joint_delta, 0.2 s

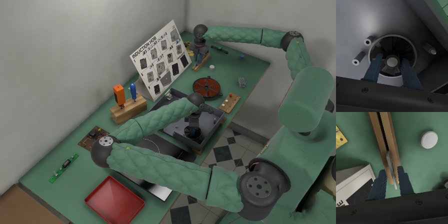R joints 84 61 -88 88 -93 86 111, 836 -504 52, 0 0 -100, -99 -10 0, 23. L joints 91 25 -102 125 -96 80 -44, 535 -52 35, -1 0 -100, -59 80 0, 38. Torso joints 587. Base. Camera 1 787 1289, 42 -51 -75, -76 -64 0

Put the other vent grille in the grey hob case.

R496500499501498496501500 B500500500
